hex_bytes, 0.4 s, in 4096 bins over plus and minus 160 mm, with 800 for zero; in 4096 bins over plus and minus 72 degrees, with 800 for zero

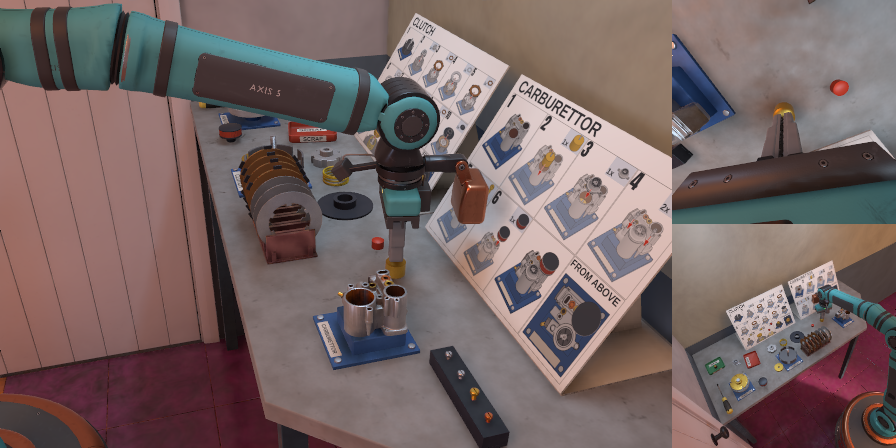R 90 538 845, 0 100 1, -4 -1 100, 2. Camera 581, 0 50 87, 100 0 0

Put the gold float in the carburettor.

8B165B4CE800800800FF0
